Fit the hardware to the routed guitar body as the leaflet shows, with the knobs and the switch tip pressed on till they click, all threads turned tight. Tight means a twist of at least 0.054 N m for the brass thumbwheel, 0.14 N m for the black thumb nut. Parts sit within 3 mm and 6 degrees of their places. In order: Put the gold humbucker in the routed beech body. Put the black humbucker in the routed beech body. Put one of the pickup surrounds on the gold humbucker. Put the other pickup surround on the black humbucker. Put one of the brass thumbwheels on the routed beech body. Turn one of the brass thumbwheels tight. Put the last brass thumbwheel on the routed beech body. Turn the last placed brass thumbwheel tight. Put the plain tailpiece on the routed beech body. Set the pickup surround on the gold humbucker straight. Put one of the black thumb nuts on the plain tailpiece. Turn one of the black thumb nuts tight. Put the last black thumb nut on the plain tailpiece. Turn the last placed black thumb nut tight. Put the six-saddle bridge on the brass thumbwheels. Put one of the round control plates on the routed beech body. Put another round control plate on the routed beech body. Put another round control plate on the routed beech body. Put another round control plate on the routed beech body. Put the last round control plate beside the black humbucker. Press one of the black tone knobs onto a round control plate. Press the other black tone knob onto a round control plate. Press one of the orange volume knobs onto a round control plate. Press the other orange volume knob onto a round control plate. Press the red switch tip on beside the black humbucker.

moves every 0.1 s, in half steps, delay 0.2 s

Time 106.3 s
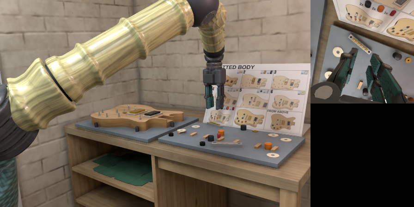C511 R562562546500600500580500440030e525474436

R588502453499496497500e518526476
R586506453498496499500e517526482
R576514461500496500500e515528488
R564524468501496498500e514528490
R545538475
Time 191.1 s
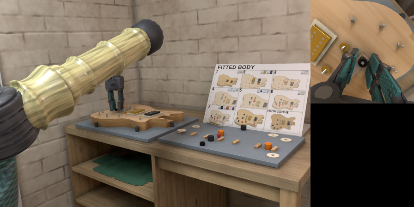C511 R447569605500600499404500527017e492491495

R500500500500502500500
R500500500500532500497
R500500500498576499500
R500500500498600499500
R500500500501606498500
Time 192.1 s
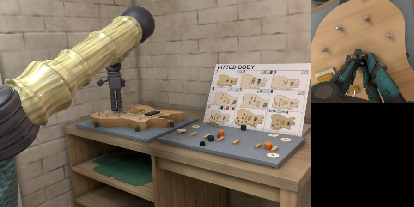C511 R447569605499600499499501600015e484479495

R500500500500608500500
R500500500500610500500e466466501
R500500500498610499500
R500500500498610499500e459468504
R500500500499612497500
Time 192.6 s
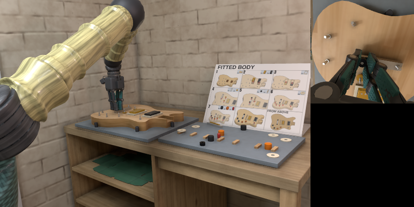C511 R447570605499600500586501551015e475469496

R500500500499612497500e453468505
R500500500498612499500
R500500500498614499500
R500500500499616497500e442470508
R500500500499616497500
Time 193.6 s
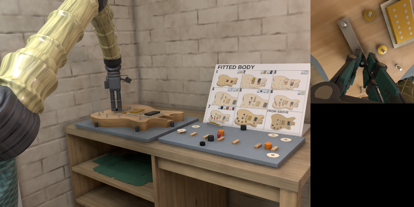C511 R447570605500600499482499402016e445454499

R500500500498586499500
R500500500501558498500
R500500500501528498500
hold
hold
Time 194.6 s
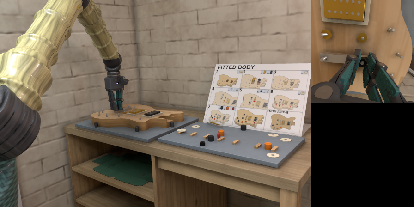C511 R447570605500600499416500445016e433453501

hold
R500500500500502500500
hold
R500500500500500500511
hold
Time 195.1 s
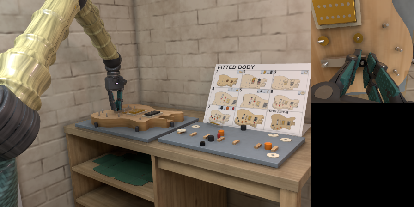C511 R447570605500600499412500453016e432453501

hold
hold
hold
hold
R500484500
R502470497
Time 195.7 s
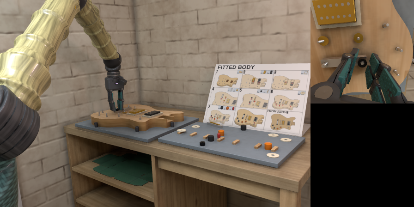C511 R447570605500600499412500453027e432453501

R511466483500492500500
R521470471500482500500
R529478466500464500500
R530490462500446500500e554478469
R534496460500438500500e565480463
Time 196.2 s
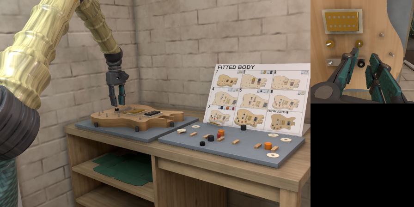C511 R452562599501600499420500440027e436447495

R538498456500438500503e566480462
R540500450500438500500e566482457
R538500449500438500500e568484454
R541500448498438499500e568488454
R543498449498438499500e570492452
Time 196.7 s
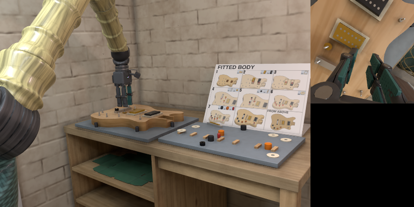C511 R462562587501600500468500405030e454442484

R541500448500438500500e571494451
R540500450500438500500e570498448
R541498448500438500500e570502448
R541500448500438500500e568504447
R540500450500438500500e568508447
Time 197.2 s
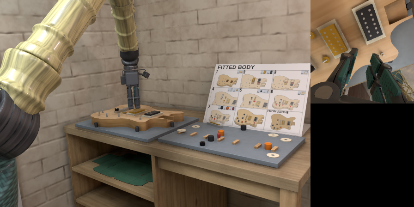C511 R474562573501600501527500404030e473440470

R540500450498438499500e568512447
R543500449498438499500e568514444
R543500449500438500500e564516442
R541500448500438500500e563520441
R540500450498438499500e561522440
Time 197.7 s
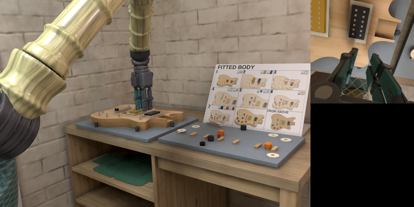C511 R485562559500600501577500436030e492443454

R540500450498438499500e558524440
R540500450500438500500e555526438
R541500448500438500500e552528436
R541500448498438499500e549530436
R540500450498438499500e548532438
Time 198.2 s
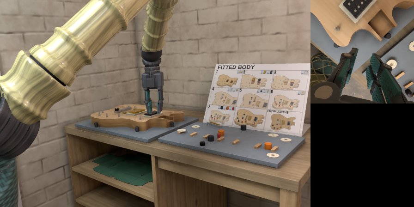C511 R497562545500600501600500491030e508450437

R540498450500438500500e544532436
R538500449500438500500e542534436
R541500448498438499500e539536437
R541500448498438499500e534536436
R540500450500438500500e532536437
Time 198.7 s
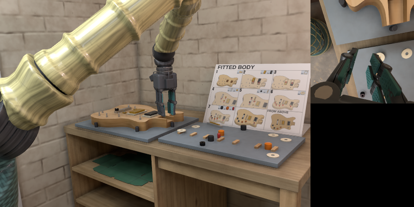C511 R509562530500600501588500548030e521460419

R540498450501438498500e529536438
R540498450499438497500e526536438
R540500450498438499500e523538439
R540502450500438500500e521540439
R539502451500438500500e518540443
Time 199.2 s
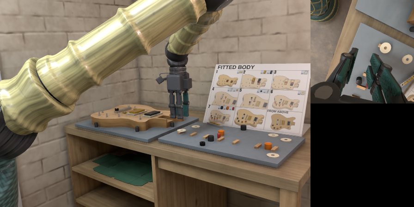C511 R520562516500600501545500589030e529470401

R535502454498438499500e517538449
R532506459499438497500e514536454
R529510464501438498500e512536460
R525512469500446500500e510532466
R522518474498456499500e509528472
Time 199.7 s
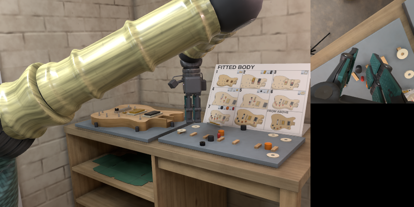C511 R530564504500600501487499599030e534481386

R519532474498476499500
R518544476
R511540483
R503530495500500500500
R499516502
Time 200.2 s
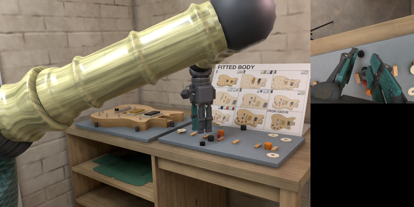C511 R536572497499600500467500595030e536488380

hold
R498498499
hold
hold
R497508501
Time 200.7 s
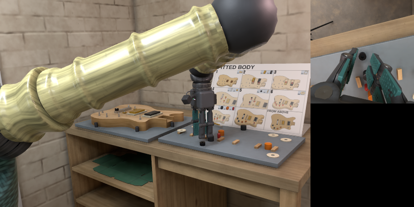C511 R536575497499600500467500594030e536489380

R497520501
R498526499
R498528499
R497526501
R497520501e503510502
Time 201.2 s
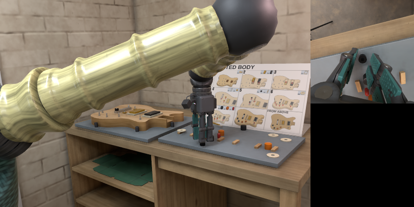C511 R536580497499600500467500594030e536490381

Re503510499
hold
hold
hold
R500500500500500500470
hold
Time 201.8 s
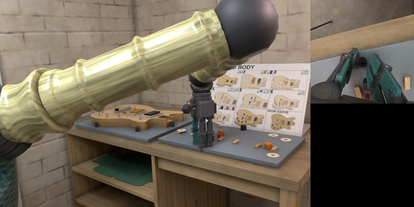C511 R535583497499600500467500594030e537491382

hold
hold
hold
hold
hold
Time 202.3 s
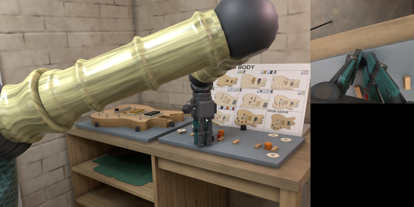C511 R536583497499600500467500594015e537491381

hold
R497484501
R497466501
R495442504
R490426512
R476426537498496499500e491462532
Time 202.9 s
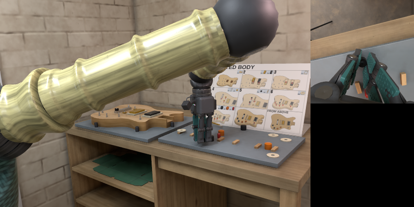C511 R535576497499600500467499594015e536489380

R458440564498490499500
R448466583498488499500
R444486590500488500500
R441496590502488501500e487472597
R441500590502488501500e487480597
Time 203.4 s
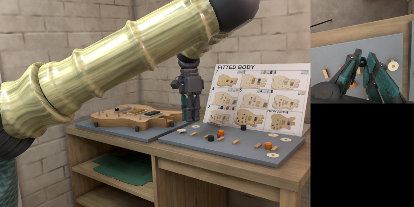C511 R524563515500600499460501591015e532476399

R441502593502490501500e483482599
R440500595502490501500e478484600
R440500592500488500500e474488598
R442498591501488498500e471492596
R441498593503488499500e470496593
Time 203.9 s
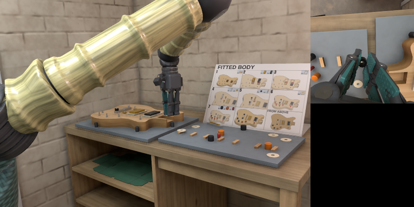C511 R508563540500600498450501587015e526471427

R441500593502488501500
R442500591502488501500
R442500591503488499500
R442500591503488499500e458510590
R441500593500490500500e456518589
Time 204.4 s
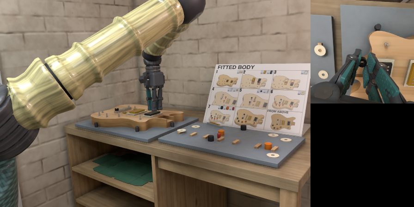C511 R492563565500600499440501580015e516471453

R441500593500490500500e454520589
R442500591503488499500
R442498591503488499500
R442498591502488501500
R444500593500488500500e439534582
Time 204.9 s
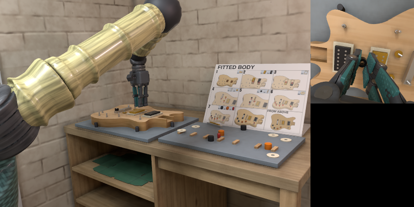C511 R475563591500600498432501573015e501475478

R445502591501488498500
R450502580503488499500
R456502567503490499500
R471504548
R485506531501498498500
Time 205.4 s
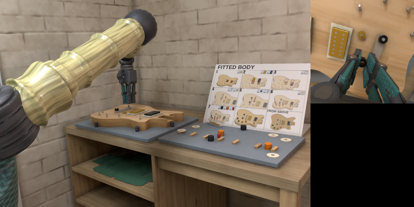C511 R461563614500600498424501565015e484484498

hold
R499498502
hold
hold
R506506509
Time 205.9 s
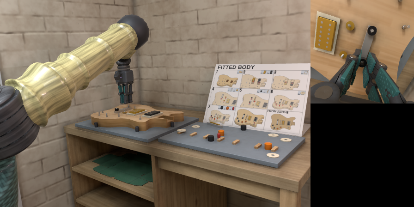C511 R458564617500600499424501565015e480486501

R512512518
R510516514
R506514509
R503512502
R500512500
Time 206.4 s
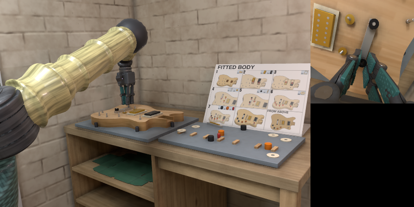C511 R460567620500600498424501565015e478489504

R500512500
R500508500e504510501
hold
hold
hold
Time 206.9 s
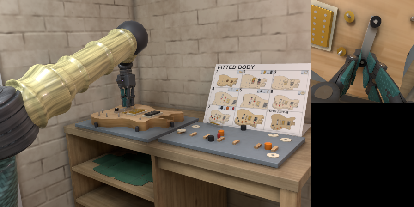C511 R461569621500600499424501565015e479491504

R500504500500542500500
R500504500501586498500
R498504499501602498500e488480500
R498502499501604498500
R498502499500606500500
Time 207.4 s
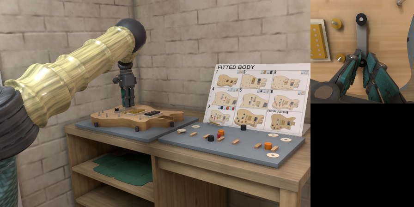C511 R461569620500600499465501594015e477488504

R498502499500606500500e482480502
R498502499498606499500
R498502499500606500500
R498502499501606498500e476478504
R498502499498606499500
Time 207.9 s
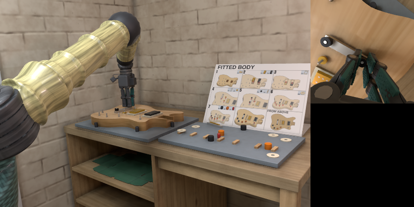C511 R461569620500600500561500579015e471481504

R498502499498606499500
R498502499499608497500
R498502499500610500500e470480506
R498502499500610500500
R500502500500612500500e467484507
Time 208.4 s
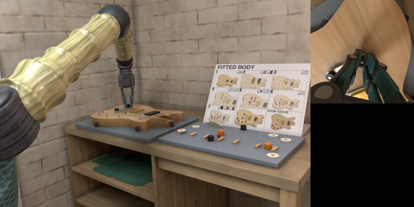C511 R461569620501600500599499488015e463475505

R500502500498612499500
R500502500498610499500
R500502500501610498500e461484508
R500502500501610498500
R500502500500612500500
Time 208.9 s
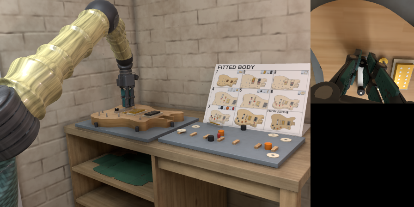C511 R461569620501600499538499408015e453471507

R500502500500612500500
R500502500500610500500e458494509
R500502500500602500500
R500502500500584500500
R500502500498558499500
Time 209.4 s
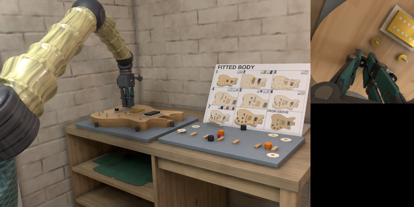C511 R461569620500600499440500420015e442469509

R500502500499528497500
hold
R501502498500500500500
hold
R501502498500498500512
hold
